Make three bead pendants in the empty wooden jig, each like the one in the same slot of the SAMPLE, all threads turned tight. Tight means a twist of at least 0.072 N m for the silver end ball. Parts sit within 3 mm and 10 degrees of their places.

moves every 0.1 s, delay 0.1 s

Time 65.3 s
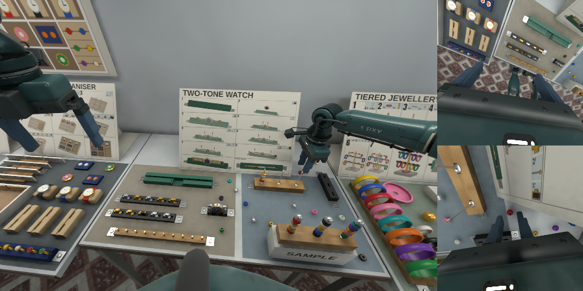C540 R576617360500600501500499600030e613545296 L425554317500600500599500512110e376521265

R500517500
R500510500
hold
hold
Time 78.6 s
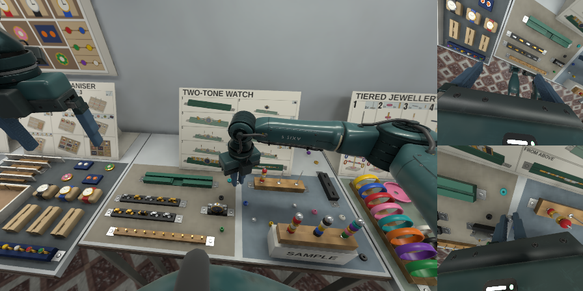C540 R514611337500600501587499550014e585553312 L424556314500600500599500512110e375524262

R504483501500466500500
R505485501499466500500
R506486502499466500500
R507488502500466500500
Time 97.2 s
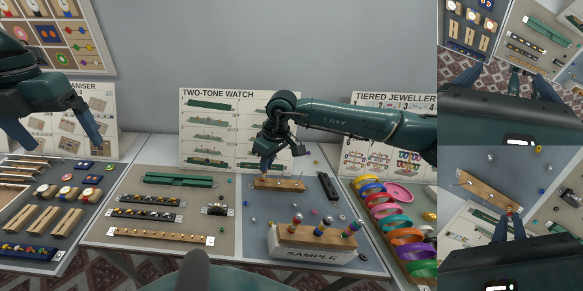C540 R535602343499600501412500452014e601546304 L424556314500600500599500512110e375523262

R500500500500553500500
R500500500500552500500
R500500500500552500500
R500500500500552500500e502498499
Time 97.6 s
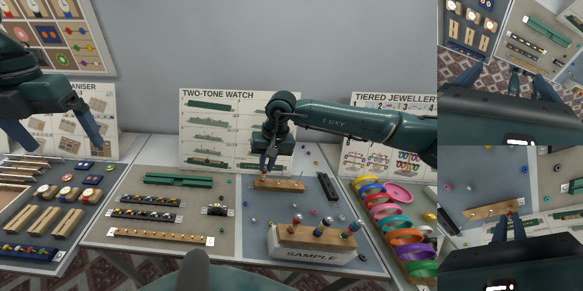C540 R537598344500600501404499529014e602543304 L426552316500600500599500511110e376519264

R500500500500553500500
R500500500500553500500
R500500500500552500500
R500500500500552500500
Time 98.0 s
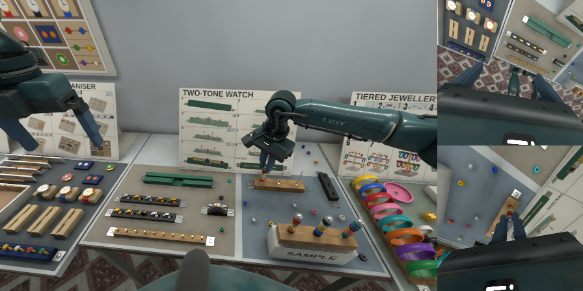C540 R535603343500600501453499588014e601547304 L424557314500600500599500512110e375524262

R500500500500552500500
R500500500500552500500
R500500500500552500500e502498499
R500500500500553500500
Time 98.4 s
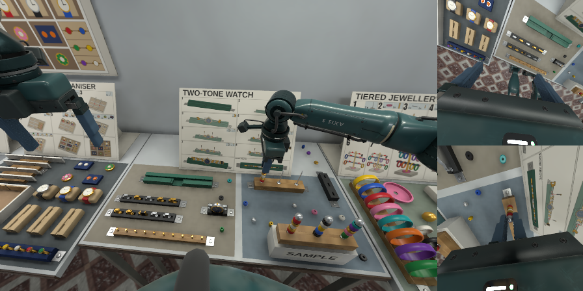C540 R535603343500600501529499596014e601548304 L424557314500600500599500512110e375524262

R500500500500553500500
R500500500500552500500
R500500499501552500500
R500500500501552500500
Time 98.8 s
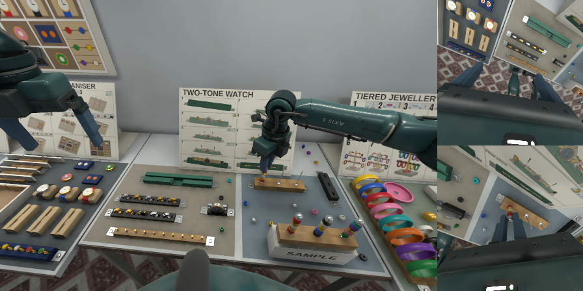C540 R535602343500600501588500547014e601548304 L424556314500600500599500512110e375523262

R500500500500552500500
R500500500500553501500e500499500
R500500500500553500500
R500500500500552500500
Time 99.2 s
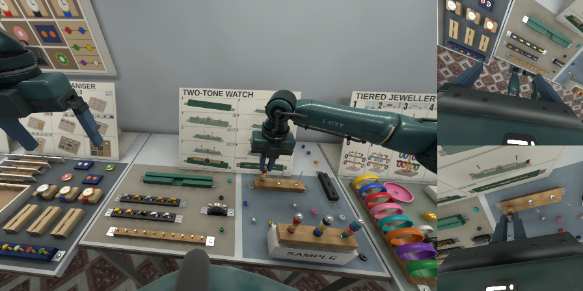C540 R535602343499600501595501470014e601548304 L424556314500600500599500512110e375523262

R500500500500552500500
R500500500500552500500
R500500500500552500500
R500500500500553500500
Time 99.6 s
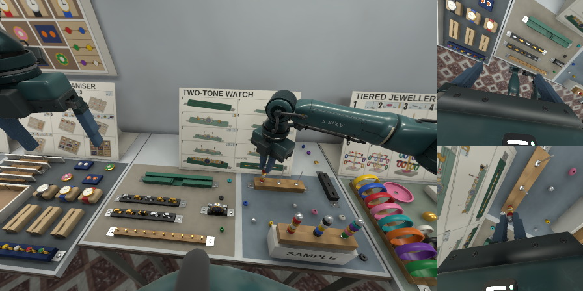C540 R535602343500600501547501412014e601550304 L424556314500600500599500512110e375524262

R500500500500553500500e500500500
R500500500500549500500
R500499500500530500500
R500499500500511500500
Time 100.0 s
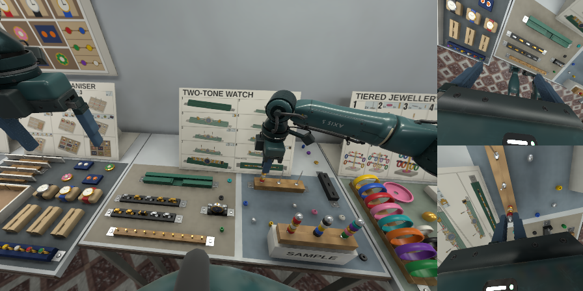C540 R535603343500600501476501403014e601550304 L424556314500600500599500512110e375524262

R500500500
hold
R500500500500499500510
R500500500500499500509
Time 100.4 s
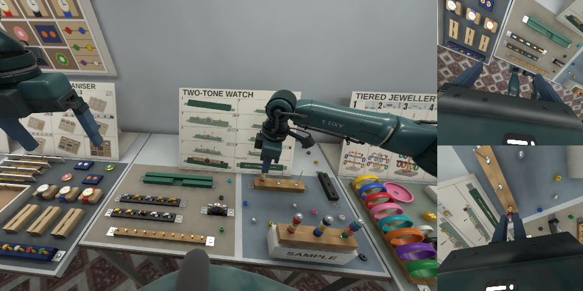C540 R535602343500600501472501404014e601550304 L424556314500600500599500512110e375524262

hold
hold
hold
hold
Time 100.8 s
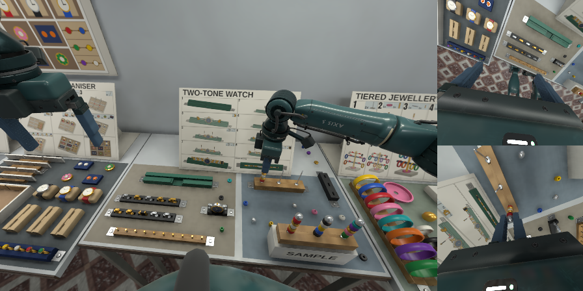C540 R535602343500600501472501404020e601550304 L424556314500600500599500512110e375524262

R500500500500497500500
R500500500500479500500
R500500500500459500500
R500500500500449500500
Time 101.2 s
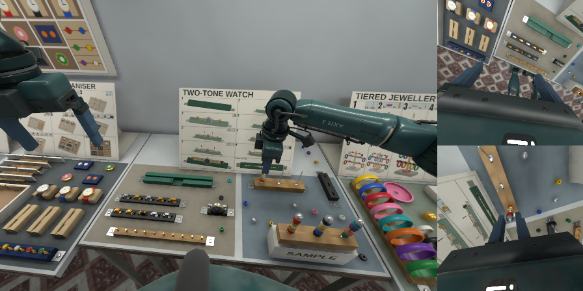C540 R535602343500600501494501400023e601550304 L424556314500600500599500512110e375524262

R500500500500447500500e501495500
R500500500500448500500
R500500500500448500500
R500500500500448500500
